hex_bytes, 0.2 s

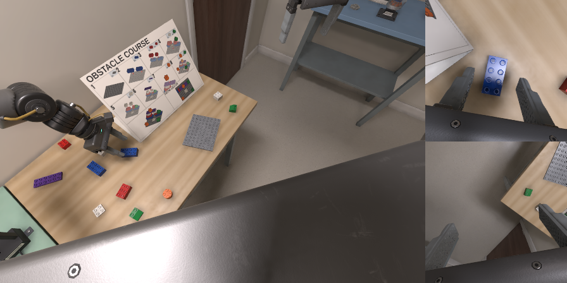R 240 292 478, 0 100 0, -96 0 -27, 110. L -339 616 312, 39 92 3, 7 0 -100, 58. Camera 684, 0 88 47, 100 0 0

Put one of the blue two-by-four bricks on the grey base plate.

80080080080080080000079C8068FB800800800798
